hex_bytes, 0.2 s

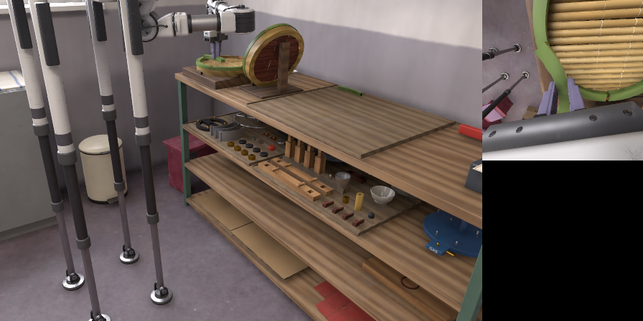R -113 410 1955, -1 100 -1, 71 1 71, 19. Base. Camera 1365, 1 44 90, 100 -2 0

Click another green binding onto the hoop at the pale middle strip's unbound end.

917A627F88068038A1E9D800800800
